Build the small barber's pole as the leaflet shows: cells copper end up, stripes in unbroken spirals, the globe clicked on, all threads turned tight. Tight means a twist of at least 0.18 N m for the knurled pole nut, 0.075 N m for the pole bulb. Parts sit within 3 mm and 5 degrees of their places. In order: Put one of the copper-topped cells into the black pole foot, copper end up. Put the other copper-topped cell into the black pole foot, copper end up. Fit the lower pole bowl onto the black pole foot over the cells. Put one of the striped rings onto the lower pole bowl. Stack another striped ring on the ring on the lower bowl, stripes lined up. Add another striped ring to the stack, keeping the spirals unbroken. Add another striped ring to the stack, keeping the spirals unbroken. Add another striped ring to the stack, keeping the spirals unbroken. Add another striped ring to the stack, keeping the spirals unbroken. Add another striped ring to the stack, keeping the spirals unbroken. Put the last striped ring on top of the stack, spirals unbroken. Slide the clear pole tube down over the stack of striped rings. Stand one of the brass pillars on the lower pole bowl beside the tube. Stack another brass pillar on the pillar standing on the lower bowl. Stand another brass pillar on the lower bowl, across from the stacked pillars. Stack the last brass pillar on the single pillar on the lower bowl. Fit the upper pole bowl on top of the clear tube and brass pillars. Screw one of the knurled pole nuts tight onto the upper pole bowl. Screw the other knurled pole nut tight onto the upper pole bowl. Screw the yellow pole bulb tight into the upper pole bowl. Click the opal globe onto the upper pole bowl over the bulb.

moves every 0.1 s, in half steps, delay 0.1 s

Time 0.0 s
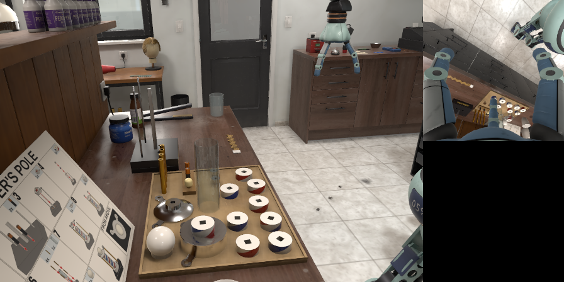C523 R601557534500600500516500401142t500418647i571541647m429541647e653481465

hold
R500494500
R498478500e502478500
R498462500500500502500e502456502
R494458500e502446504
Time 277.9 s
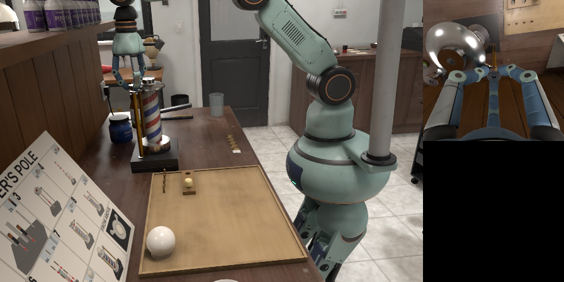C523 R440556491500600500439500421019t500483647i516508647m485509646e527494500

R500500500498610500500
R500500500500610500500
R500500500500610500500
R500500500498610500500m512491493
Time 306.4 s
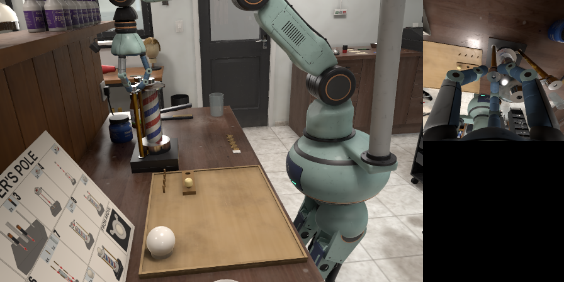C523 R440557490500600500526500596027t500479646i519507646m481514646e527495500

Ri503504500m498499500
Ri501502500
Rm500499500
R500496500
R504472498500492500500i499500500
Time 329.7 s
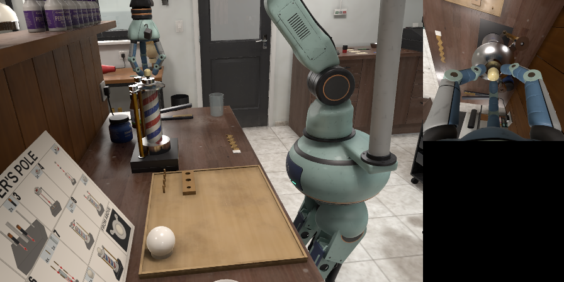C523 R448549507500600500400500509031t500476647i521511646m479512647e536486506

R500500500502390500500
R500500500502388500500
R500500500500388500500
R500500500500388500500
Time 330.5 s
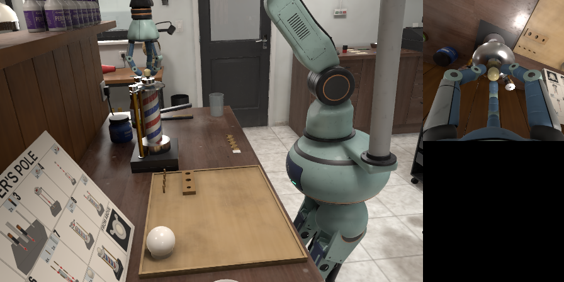C523 R448549507500600500504500400031t500476647i521511646m479512647e536487506

R500500500502390500500
R500500500502388500500
R500500500500390500500
R500502500500390500500
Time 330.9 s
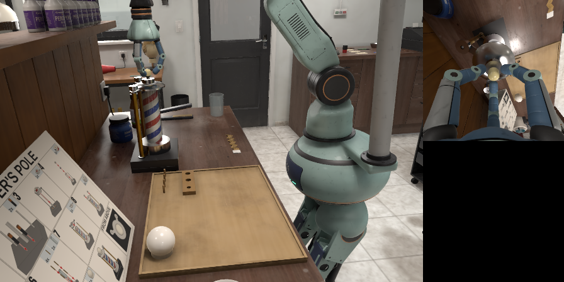C523 R448549507500600500577500437031t500476647i521511646m479512647e536487506

R500504500502416500500
R500502500502460500500
R500500500500490500500
R500500500
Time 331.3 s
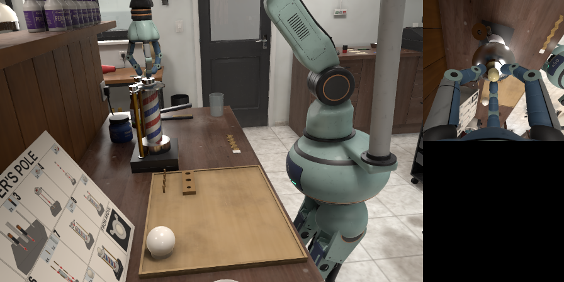C523 R448549507500600501598500481031t500476647i521511646m479512647e536487506

hold
Rt500506500i496498500m505497500
hold
Rt500506499i496498500
Rt500506500i496498500m505497500
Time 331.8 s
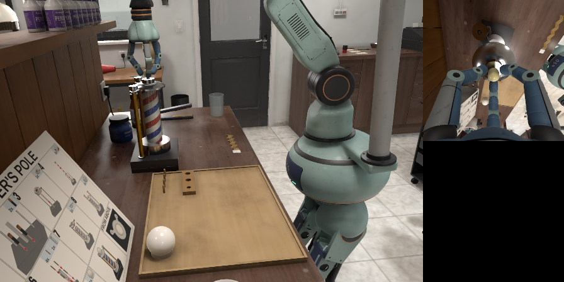C523 R448549507500600500598500481024t500481647i518510647m483510647e536487506

Rt500505500i496498500m505497500
Rt500500499i496498500m503498500
Rt500504498i497498498m504497497
Rt500508496i492495495m509494494
Rt500513495i487493493m514492492
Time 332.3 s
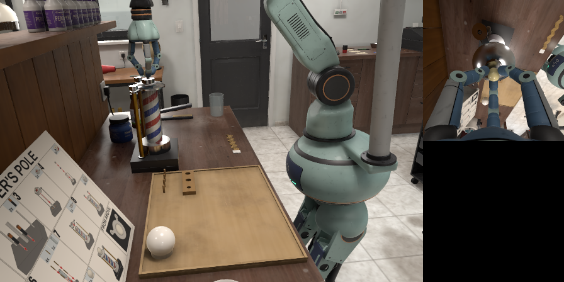C523 R448549507500600500598500481018t500483647i515508647m485508647e536487506

Rt500512494i487493493m514492492
R500500500500526500500
R502500500500570500500
R502500500498600500500t500511495m514491492
R502500500498612500500t500510495i489494494m512492493
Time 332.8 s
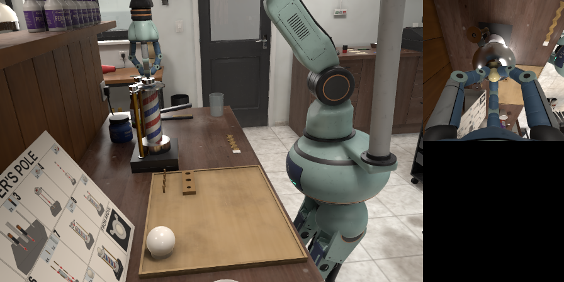C523 R448550507500600501590500457016t500485646i515508646m486508646e536487506

R502500500498614498500t500511495i487493493m513491492
R500500498500612498500
R500500498500614500500
R502500498498612500500
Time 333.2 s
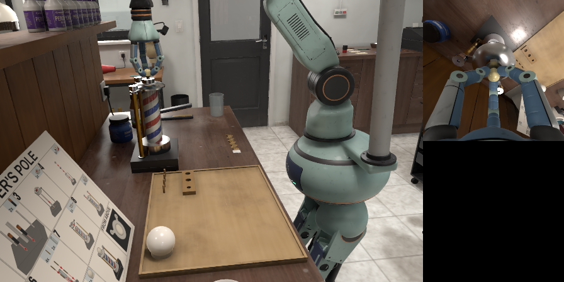C523 R448550507501600500527500404016t500484646i514508646m486508646e535487506

R502500500498612500500
R500500498498612498500
R500498498498612498500
R500500498500612500500
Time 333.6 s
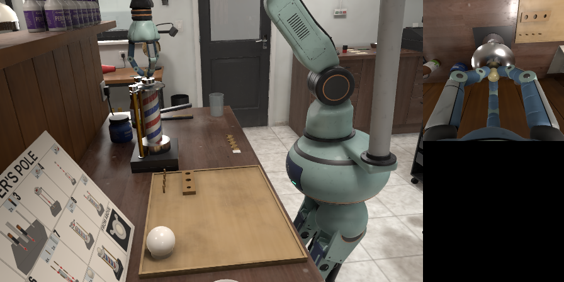C523 R448550507500600499445500416016t500484647i514508646m486508646e536487506

R500500498500614500500
R500500498498612500500
R500500498498614500500
R500500498498612500500
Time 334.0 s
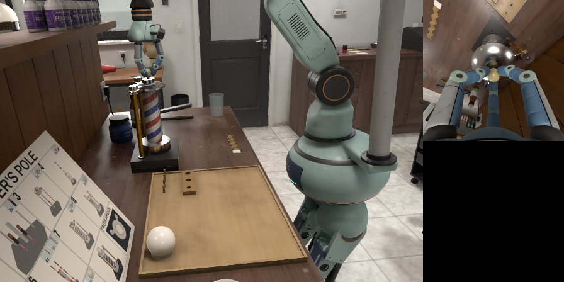C523 R448550507500600499401500487016t500484647i514508646m486508646e536487506

R500500498498612500500
R500500498500612500500
R498500500500610500500
R498500500498614500500
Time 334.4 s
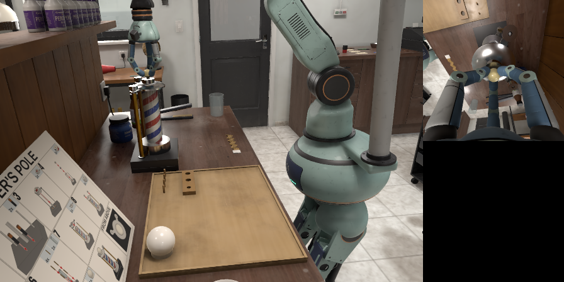C523 R448550507500600500425500566016t500485646i514508646m486508646e536486506

R500500500498612500500
R500500500500610500500
R500500500500614500500
R500500500500612500500
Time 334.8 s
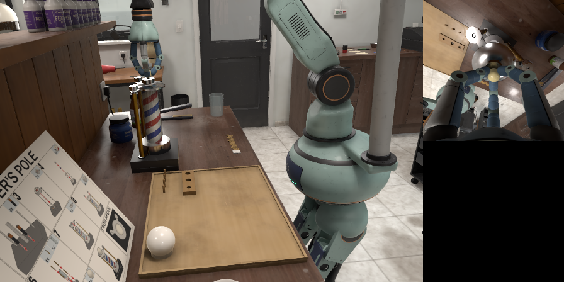C523 R448550507499600500501500600016t500485646i514508646m486508646e536486506

R500500500500586500500
R500498500500540500500
hold
Rt500508497i491496496m509493496
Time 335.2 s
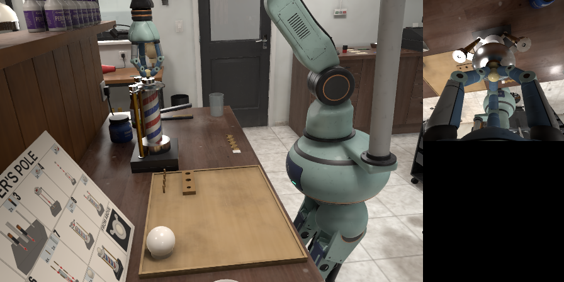C523 R448550507500600500558500581016t500485646i514508646m486508646e536486506

R500500500500500500500
Rt500504498i496498498m505497498
R500500500t500500499i500499500m500500499
Rt500498500i502501500m498501500
Rt500496500i503502500m497502500
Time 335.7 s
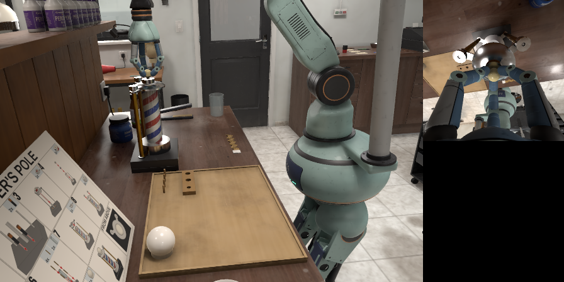C523 R448550507500600500559500581018t500483647i515508647m485509647e536486506

Rt500493500i505503500m495503500
hold
Rt500497500i502502500
hold
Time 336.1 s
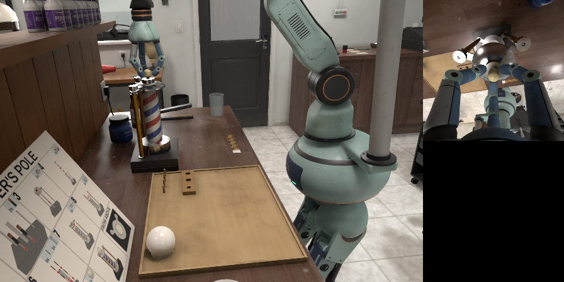C523 R448550507500600500559500581030t500477647i520511647m480512647e536486506

R500498500500474500500
R500498500500430500500
R500498500500400500500
R500498500500390500500
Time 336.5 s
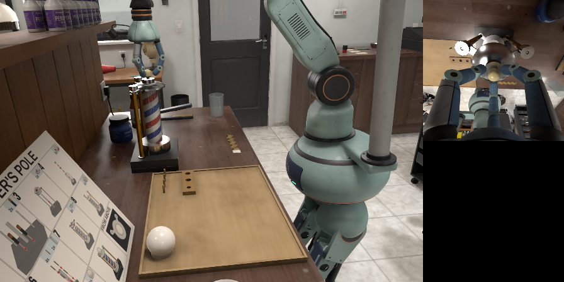C523 R448550507500600500527500596031t500476647i520512646m480512647e536486506

R500500500502388500500
R500502500502386500500
R500500500500388500500
R500500500500386500500
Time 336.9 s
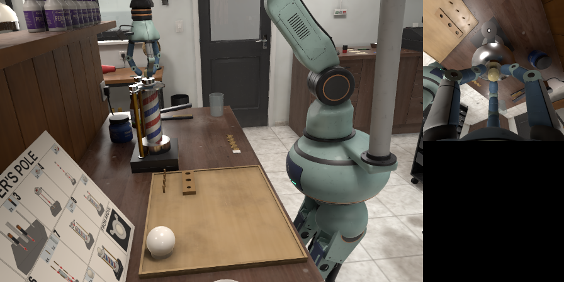C523 R448550507500600500445500583031t500476647i520512646m480512647e536487506

R500500500502388500500
R500500500502388500500
R500500500500390500500
R500500500500386500500
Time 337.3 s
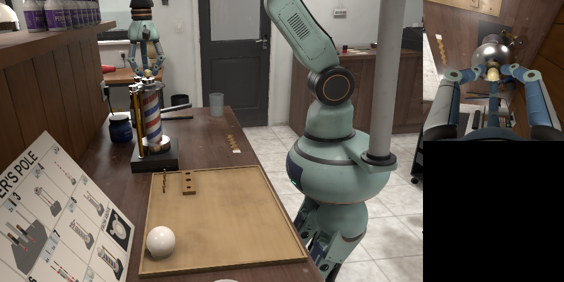C523 R448549507500600500401500513031t500476647i520512646m480512647e536487506

R500502500502388500500
R500504500502388500500
R500504500500414500500
R500502500500458500500
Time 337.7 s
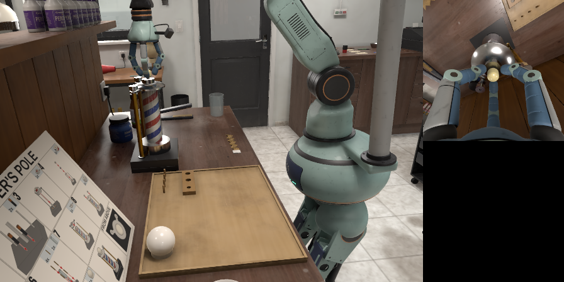C523 R448550507500600500423500436031t500476647i520512646m480512647e536487506

hold
hold
Rt500505500i496497500m505497500
hold
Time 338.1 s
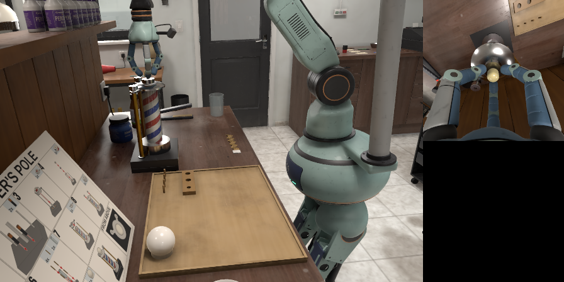C523 R448550507500600500431500428030t500477647i520512646m480512647e536487506

Rt500506500i496497500m505497500
Rt500505500i496497500m505497500
Rt500501500i496498500m505497500
Ri496498500m501499499
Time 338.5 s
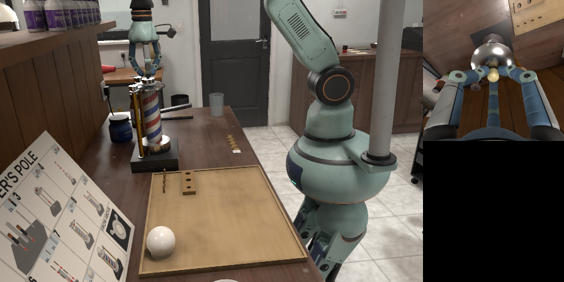C523 R448550507500600500431500428019t500482647i515508647m485509647e536487506

R500500500t500505498i496498498m505497497
Rt500510496i492495495m510494494
Rt500512495i489494493m513492493
Rt500509496i491495495m511493495
R500498500500508500500
R500498500500548500500
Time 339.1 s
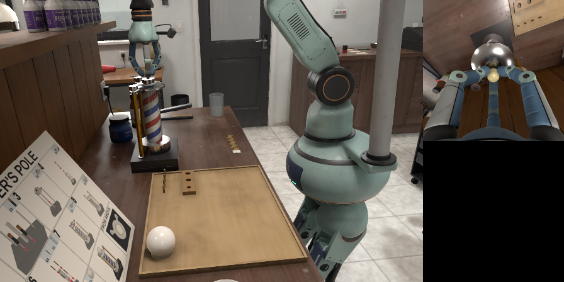C523 R448550507500600500430500429016t500483647i514508646m486509647e536487506

R500500500500592500500
R500500500498612500500
R500500500498614500500t500510495i489494494m512492493
R500500500500614500500t500511495i488493493m513491492
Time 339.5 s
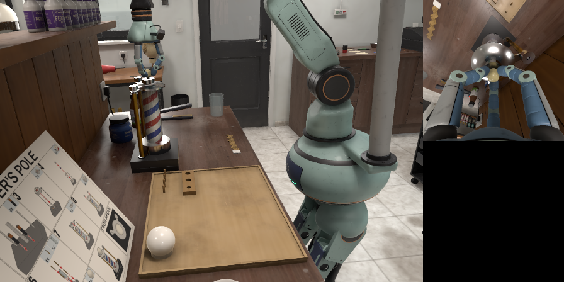C523 R448550507500600500401500488016t500483647i514508646m486509647e536487506

R498500500500614500500t500512495i487492493m514490492
R498498500498614500500m513490492
R500498500498614500500i487493493
R500500500498614500500t500512494
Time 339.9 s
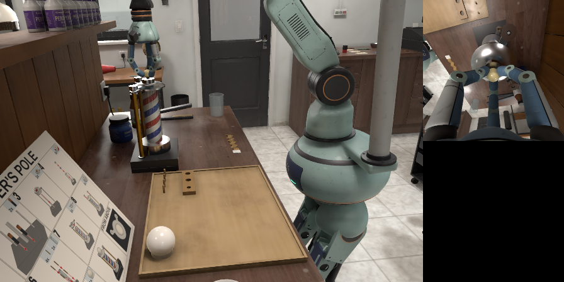C523 R448550507500600500427500568016t500483647i514507646m486508647e536487506

R500500500500612500500
R500500502500614500500
R500500502500614500500t500510495i488495494m510491493
R500498502498614500500t500509496i489498495m508490495
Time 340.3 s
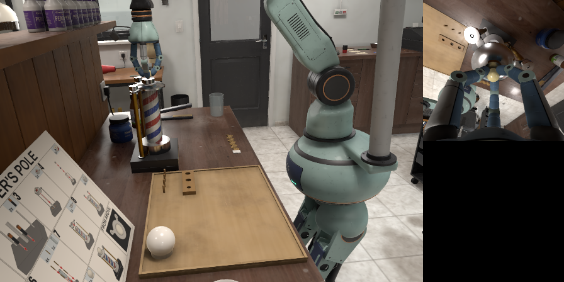C523 R448550507500600500505500600016t500484647i515505646m488510646e536487506

R498500502498604500500t500508496i488500495m505489495
R500500502500566500500t500510496i486501495m506486495
Ri488502496m504484495
R502498498500504500500t500511495i488503496m505482494
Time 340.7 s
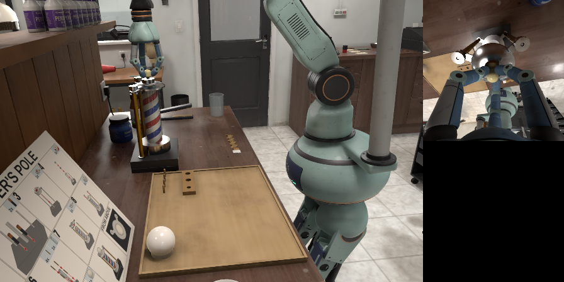C523 R448550507500600500561500579016t500483647i514503645m489512646e536487506

Rt500512494i486503495m506481493
Rt500510496i489501496m508488494
Rt500503499i497499499m502495499
Rt500499500i502499500m499501500
Rt500497500i503500500m497501500
R500500500t500495500i504502500m495502500
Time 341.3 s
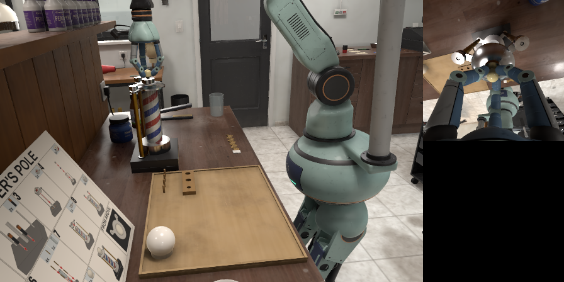C523 R448550507500600500562500579018t500482647i515505646m490513647e536487506

Rt500484499i514510500m483506500
Rt500476499i523516500m475509500
Ri518514500
Rm487504500
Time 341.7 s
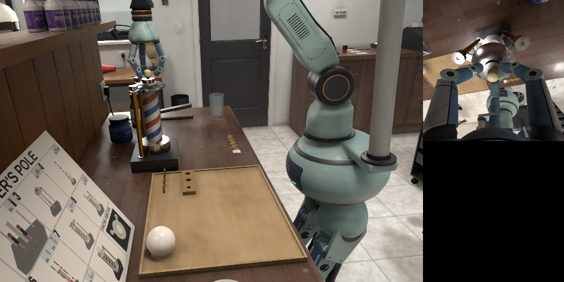C523 R448550507500600500562500579048t500466647i528513646m475518647e536487506

Rt500497500
hold
hold
R500496500
R500472498
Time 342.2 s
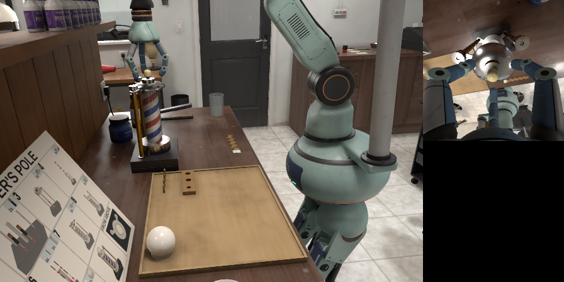C523 R448550507500600500562500579072t500456647i538521646m462522647e536487506

R502448492500498500500
R506440468500494500500
R511450441500492500500
R514488421500492500500
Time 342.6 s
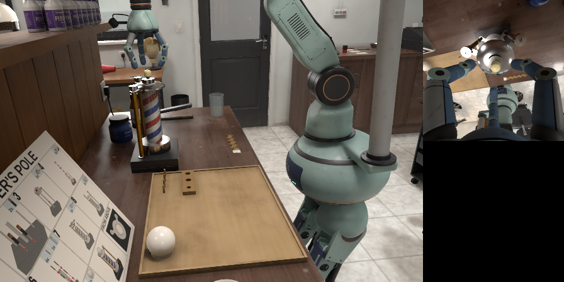C523 R449541504500600499560501580072t500456647i538521646m462522647e536487505

R515524409500492500500
R515542407500492498500
R515546409500490498500
R515548407498490500500
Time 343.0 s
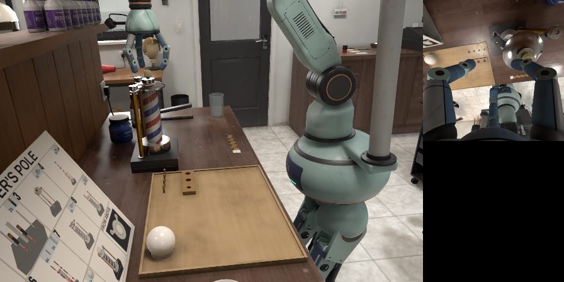C523 R452543485500600500555500584072t500456647i538521646m462522647e538485498

R517548407498490500500
R517546409500488500500
R515546409500488500500
R515548407498490500500
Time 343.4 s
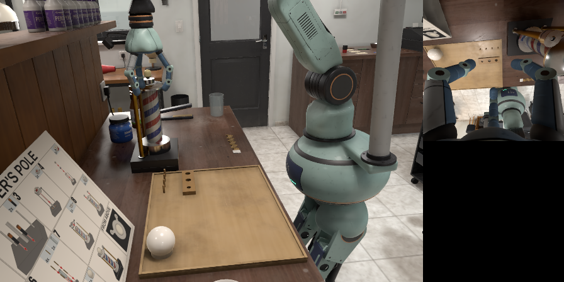C523 R456554465500600501548499588072t500456647i538521646m462522647e539486491

R515548407498490500500
R515548407498488500500
R515546409498488500500
R515546409498490500500
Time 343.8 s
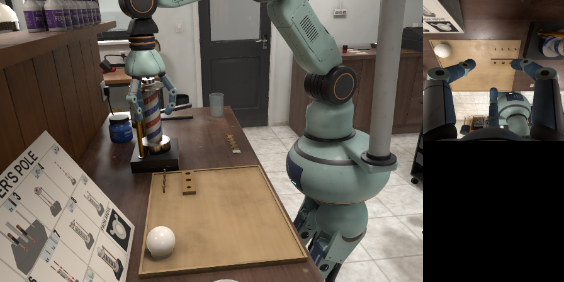C523 R459564444500600500540499592072t500456647i538521646m462522647e537490482

R515546407498490500500
R515546409498490500500
R515546409498490502500
R515546409500490502500
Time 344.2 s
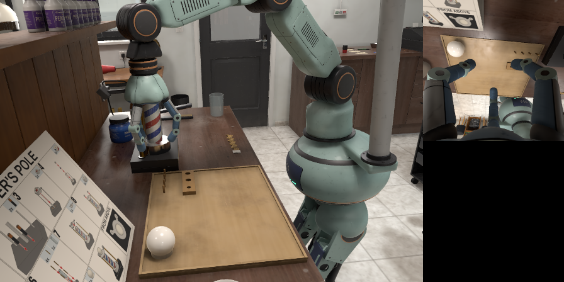C523 R463575424501600500532500595072t500456647i538521646m462522647e534496472

R515546409500490500500
R515548407498490500500
R515550409498492500500
R514560421498492500500
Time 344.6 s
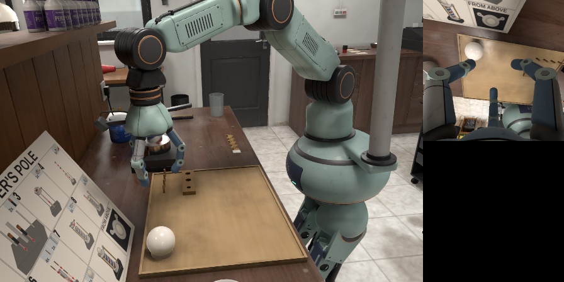C523 R466585404500600500525500597072t500456647i538521646m462522647e532507459

R509568439498492500500
R504564466
R501552490500498502500
R500528500
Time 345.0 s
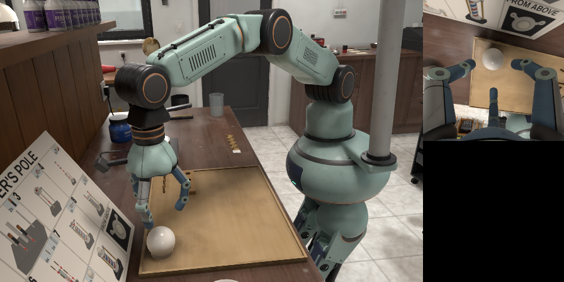C523 R469599390501600500520500598072t500456647i538521646m462522647e529519450

hold
R500500500
hold
R500504500
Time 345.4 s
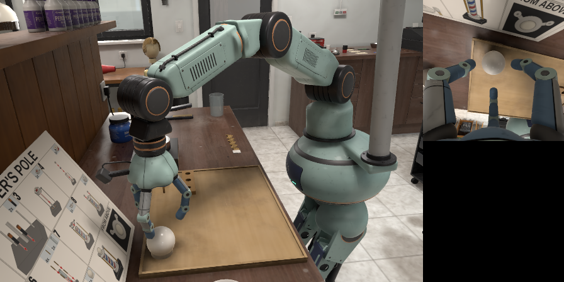C523 R469603390500600500520500598072t500456647i538521646m462522647e529520450

R500526500
R500548502498500500500
R500558502
R502554502
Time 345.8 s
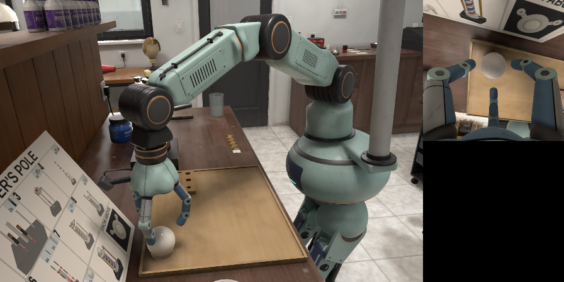C523 R469608390500600500520500598072t500456647i538521646m462522647e529521449

R502534500500498500500
hold
hold
hold
